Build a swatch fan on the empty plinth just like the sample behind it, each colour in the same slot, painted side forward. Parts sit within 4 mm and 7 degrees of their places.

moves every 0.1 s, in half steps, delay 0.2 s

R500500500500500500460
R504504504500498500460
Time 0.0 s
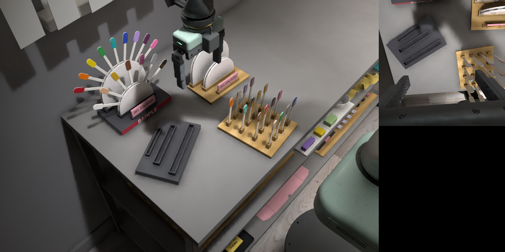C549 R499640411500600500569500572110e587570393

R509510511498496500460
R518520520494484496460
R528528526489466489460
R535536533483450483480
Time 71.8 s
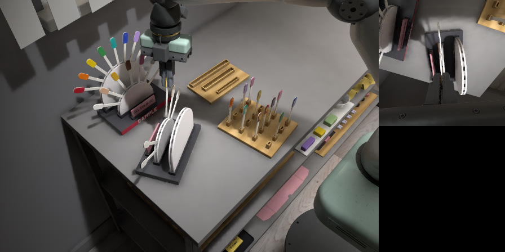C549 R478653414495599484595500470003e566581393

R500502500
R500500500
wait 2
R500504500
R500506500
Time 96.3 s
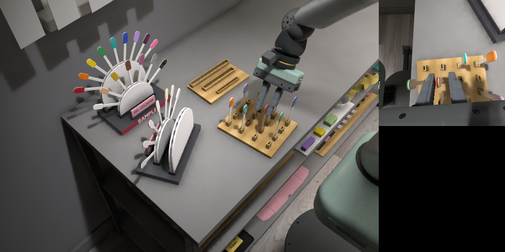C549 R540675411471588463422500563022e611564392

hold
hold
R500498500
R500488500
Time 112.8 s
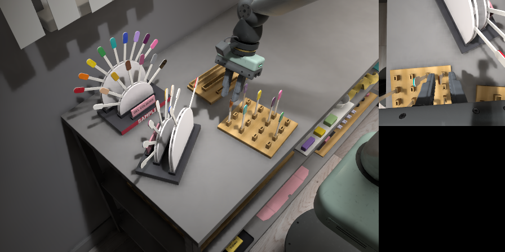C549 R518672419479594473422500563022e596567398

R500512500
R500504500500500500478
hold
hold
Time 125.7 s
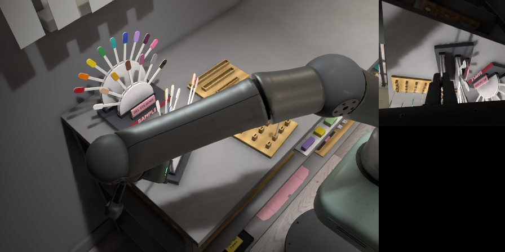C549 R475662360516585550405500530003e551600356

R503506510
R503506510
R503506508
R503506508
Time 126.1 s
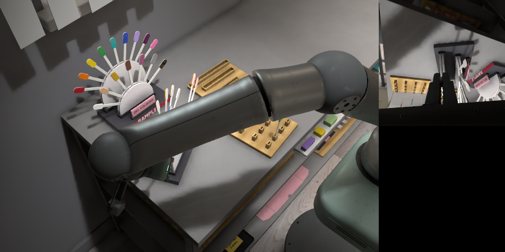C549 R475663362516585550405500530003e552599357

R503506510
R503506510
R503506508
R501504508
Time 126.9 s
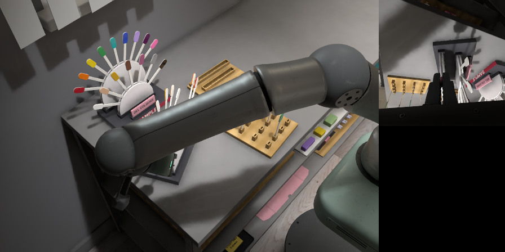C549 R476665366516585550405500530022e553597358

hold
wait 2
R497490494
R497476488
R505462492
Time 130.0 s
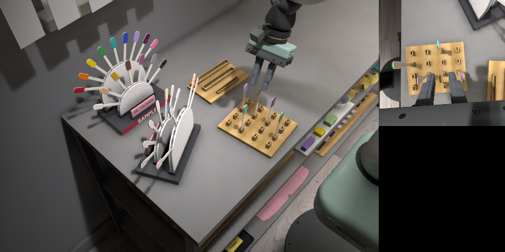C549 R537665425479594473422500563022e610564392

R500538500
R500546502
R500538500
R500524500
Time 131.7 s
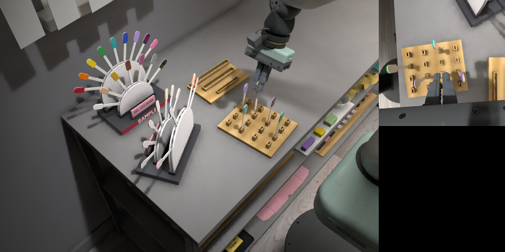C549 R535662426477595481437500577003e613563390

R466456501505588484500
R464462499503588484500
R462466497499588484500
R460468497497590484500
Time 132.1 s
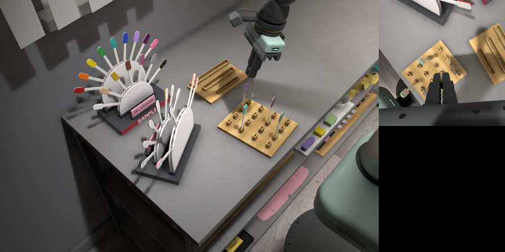C549 R529653426480598497488500599003e615563388

R458470494493590483500
R457472490491588485500
R457474490491588487500e434512498
R455476490489588489500
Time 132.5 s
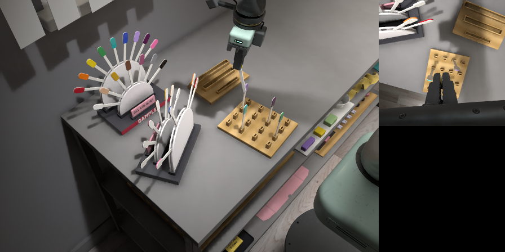C549 R520645424494600503552500585003e603565390

R451478488485588493500
R449484492484588495500
R445488491484588497500
R439496491484582499500
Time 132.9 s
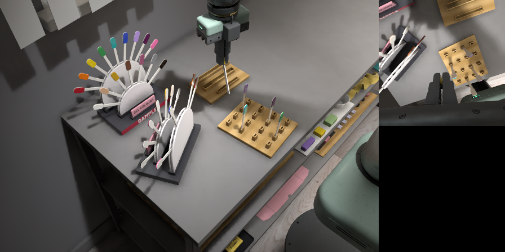C549 R510640422501600495594500535003e589568390

R436508493486572501500
R447522489490550501500
R461528487496526502500
R479526488498510502500
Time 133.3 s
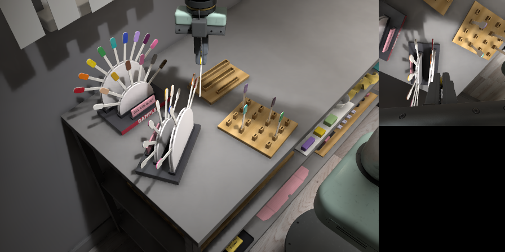C549 R497641420497599484597499478003e579573391

R491518489
hold
R500502498
hold
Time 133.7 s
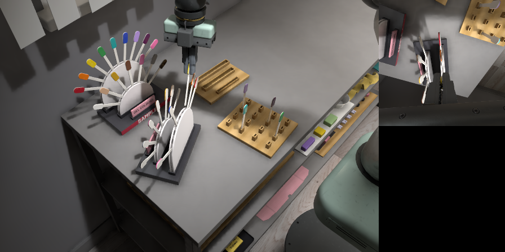C549 R492645418495598483596500470003e577574390

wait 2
R500504500
R500508498
R500510496
R498508496
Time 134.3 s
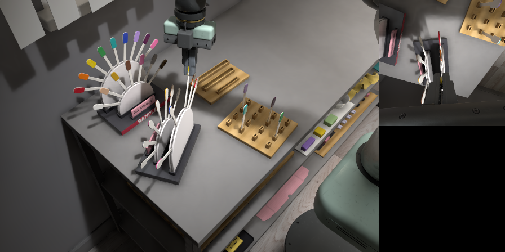C549 R493646418495598483596500471003e577574390

R498510496
R499510494
R499510494
R499510494
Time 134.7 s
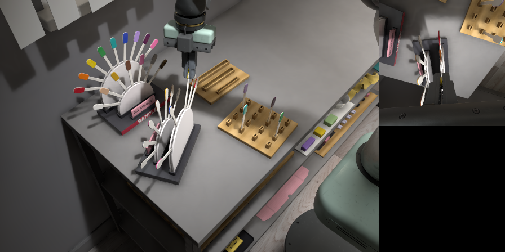C549 R492648417495598483596500471003e576574390

R498510496
R498510496
R498510496
R498508496
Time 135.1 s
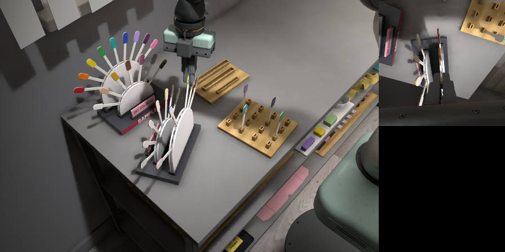C549 R492650415495598483596500471003e576574390

hold
R500502498500500500519
hold
R500500500
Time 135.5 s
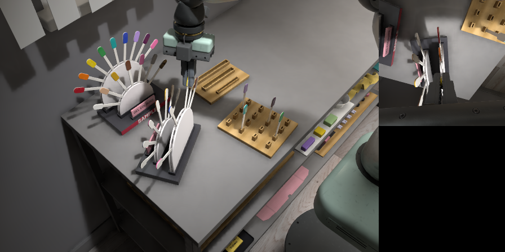C549 R492652415495598483596500471003e576574389

hold
hold
hold
R502488502
R503476510
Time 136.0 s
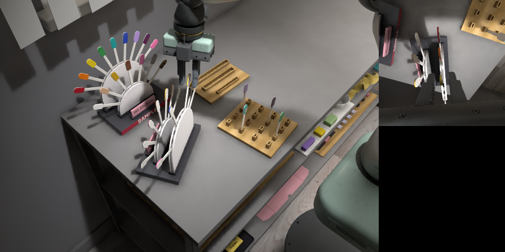C549 R492652415495598483596500471022e576574389

R509476531
R516486548
R534500545502502500500
R557512535506504499500
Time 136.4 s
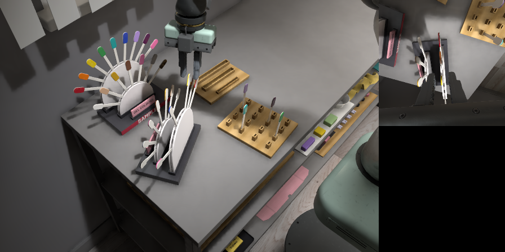C549 R495647422495598483596500470022e577574391

R585518517521512492500
R608524503537522485500
R621526492548530478500
R625526488553534472500
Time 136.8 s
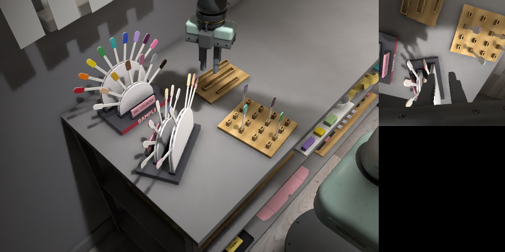C549 R515652425502600503591500459022e590568388

R620526484551532470500
R614526483545528472500
R594532486530520478500
R571534486515512487500
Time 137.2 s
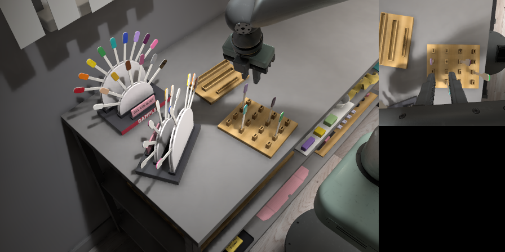C549 R540658422525591533580500440022e604564385

R541532491
R514526495502502498500
R502516498
hold
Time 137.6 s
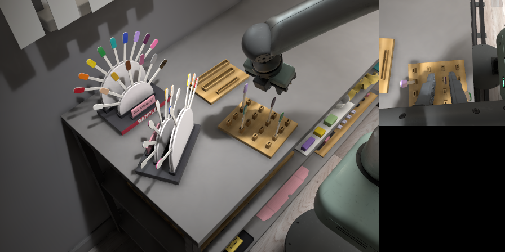C549 R548664421529588536578500437022e606564385

hold
hold
R500510500500498500500
R498522500
R498538500
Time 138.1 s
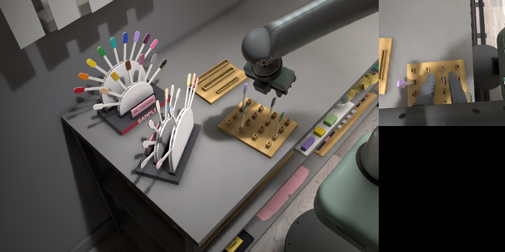C549 R548666420530588536578500437022e605564384

R500546500
R500538500
R500524500
R500512500
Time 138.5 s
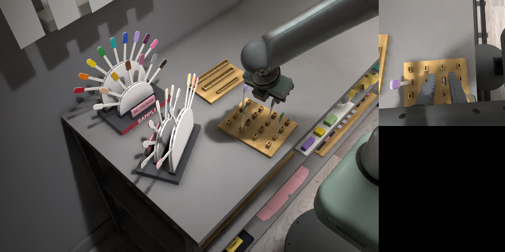C549 R548674420530588537578500437022e599565383

R500504500500500500478
hold
hold
hold
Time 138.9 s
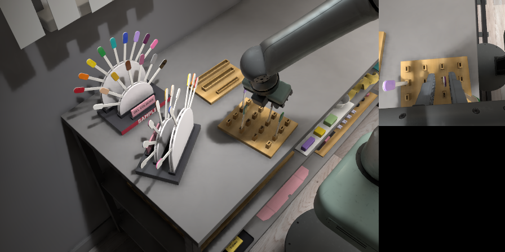C549 R547676420530588537578500437022e598566383

hold
hold
R500498500
R500488500
R500474500
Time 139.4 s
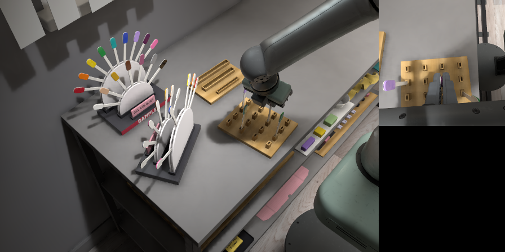C549 R547675420530588537578500437003e598566383

R498452498500496500500
R491434493498488502500
R477422482494468503500
R462422471490446505500
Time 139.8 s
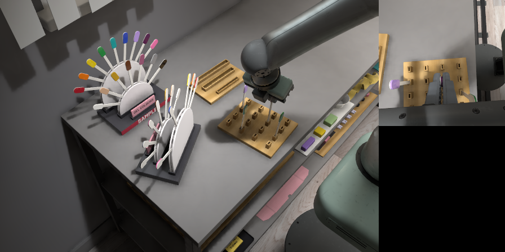C549 R547668420528588537580500439003e605564384

R455436462486430505500
R451452458482422504500
R450464454482420502500
R450470452482418500500e521500514
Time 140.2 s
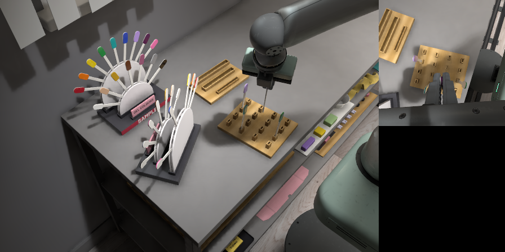C549 R537651412506593535599499486003e618563387

R450474450482418496500e505500510
R450478448482418495500
R450482448483418491500
R452484450485416489500
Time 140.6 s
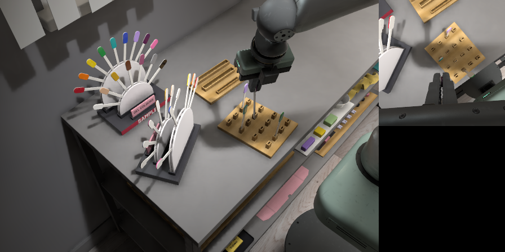C549 R528646402491597523592500540003e620563389

R452486450487416487500
R452488450489418485500
R450490452491418483500
R450494452496416482500
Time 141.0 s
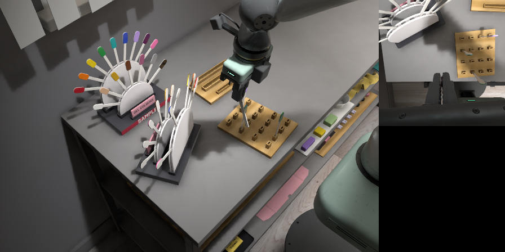C549 R516642390492600504544500590003e609564384

R452498456498416482500
R451500458500418482500
R449502462504418482500e421532463
R447508463507416483500
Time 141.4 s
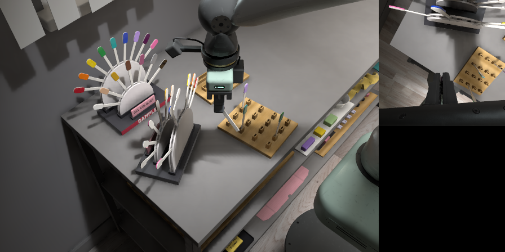C549 R506641381504600500490500600003e591568376

R447512465509418485500
R444512469511420487500
R439516467513422489500
R433522464513428491500
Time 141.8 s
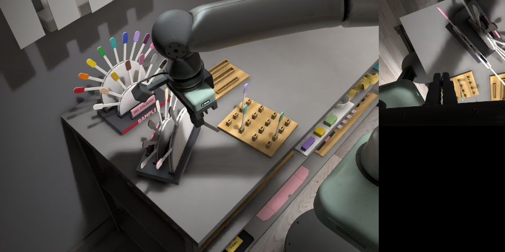C549 R493643372513598514428500569003e575576369

R434524468510444495500
R442526473508464497500
R459528487504480498500
R478528502
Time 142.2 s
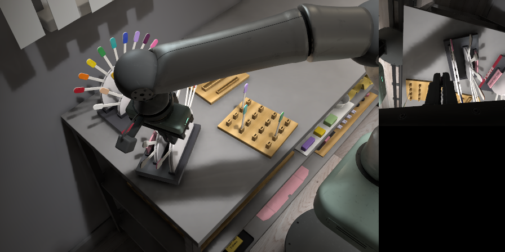C549 R481647365510596526406500535003e562586364

R493518509
R501512508
R503506506
hold
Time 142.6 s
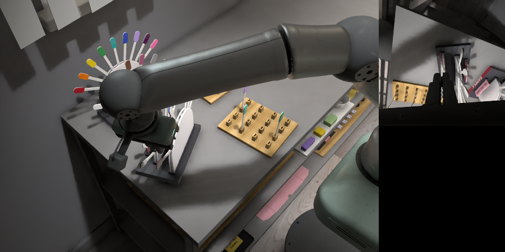C549 R476652366509596528405501530003e560588364

hold
hold
R500502500
R500504502
R499506506
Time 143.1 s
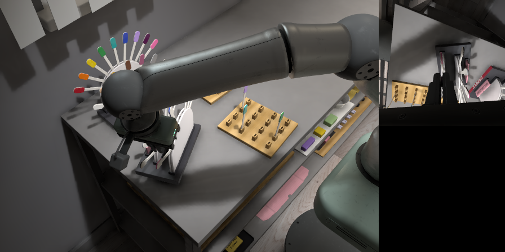C549 R477653366509596528405500530003e560588364

R501506508
R501508508
R501508506
R503508506
